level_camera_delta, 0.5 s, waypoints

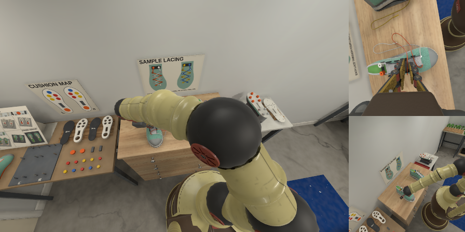R -134 665 406, 21 93 30, 1 30 -95, 12. Camera 1733, 1 82 58, 100 -1 0

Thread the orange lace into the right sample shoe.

R495487497500500495500
